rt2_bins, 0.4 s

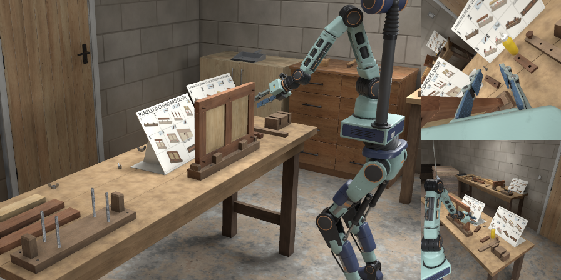R 524 230 217, 83 5 -56, -25 -86 -45, 50. Base. Camera -824 2538 905, 55 -77 -32, -82 -58 0

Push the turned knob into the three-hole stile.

0 151 118 133 96 151 171 163 128 128 128
